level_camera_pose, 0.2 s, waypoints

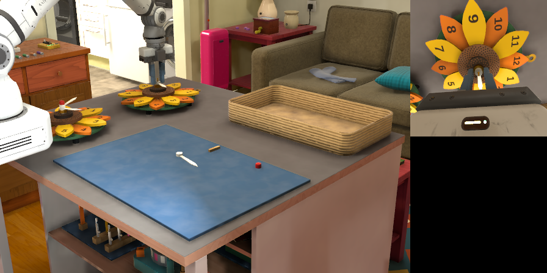R -181 535 1948, 1 100 0, 86 -1 51, 24. Base. Camera 625, -1 36 93, 100 2 0
R455634737501600500586499551024 B500500500

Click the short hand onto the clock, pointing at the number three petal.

R455633737501600500586499551032
